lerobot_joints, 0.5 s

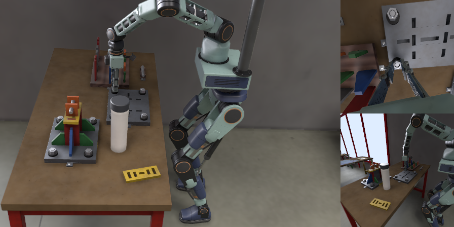R joints -39 59 -51 109 64 48 121, 497 -4 802, 0 0 -100, -19 98 0, 23. Torso joints 363. Base. Camera 456 1716 1839, -12 -82 -56, -99 8 10
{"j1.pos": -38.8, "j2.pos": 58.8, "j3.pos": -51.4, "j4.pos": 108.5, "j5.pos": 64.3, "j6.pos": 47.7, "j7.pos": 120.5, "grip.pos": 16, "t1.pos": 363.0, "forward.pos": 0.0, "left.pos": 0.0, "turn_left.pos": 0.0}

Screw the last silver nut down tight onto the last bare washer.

{"j1.pos": -38.8, "j2.pos": 58.7, "j3.pos": -51.2, "j4.pos": 108.7, "j5.pos": 64.5, "j6.pos": 48.0, "j7.pos": 120.5, "grip.pos": 31, "t1.pos": 362.9, "forward.pos": 0.1, "left.pos": 0.2, "turn_left.pos": 0.0}
